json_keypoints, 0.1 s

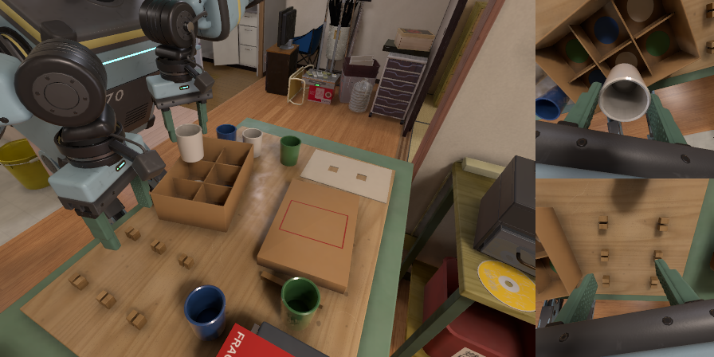R 465 -311 163, 0 0 -100, 25 -97 0, 74. L 390 -77 176, -1 1 -100, -50 -86 0, 58. Base. Camera 763 -464 477, -32 70 -64, 90 44 4
{"right": {"points": [465.0, -310.8, 282.6, 453.4, -264.9, 162.7, 477.2, -356.3, 162.6]}, "left": {"points": [391.1, -77.3, 295.6, 370.4, -110.3, 175.6, 410.0, -42.7, 175.7]}, "base": [0.0, 0.0, 0.000]}

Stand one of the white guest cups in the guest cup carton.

{"right": {"points": [465.1, -310.3, 282.6, 453.6, -264.3, 162.6, 477.3, -355.7, 162.5]}, "left": {"points": [391.4, -80.0, 288.6, 370.6, -112.4, 168.9, 409.3, -47.6, 168.4]}, "base": [-0.2, -0.1, 0.000]}
